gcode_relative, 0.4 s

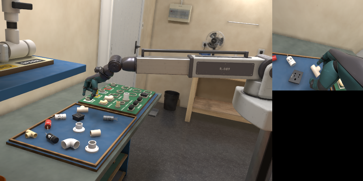R 885 -33 928, 20 21 -96, 75 -66 1, 27, tips 15 16 122, 15 80 123, 6 36 87, -8 31 78, -18 32 71. Base. Camera 622 1097 1337, 1 -95 -30, -99 -5 11

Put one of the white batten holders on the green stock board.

G91 G1 X-3.6 Y101.6 Z-6.2 A-7.2 B7.2 C-4.8 S26.7
